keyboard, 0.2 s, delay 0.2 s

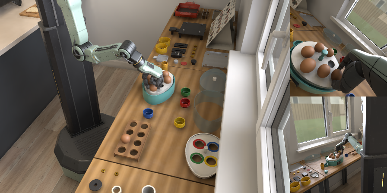R 32 859 1144, 1 100 0, 100 -1 -7, 22, tips 20 28 149, 20 84 150, 8 54 76, -13 51 68. Base. Camera 957, -1 63 78, 100 1 0

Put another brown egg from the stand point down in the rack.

> z5 thumb 0 -4 0 index 0 4 0
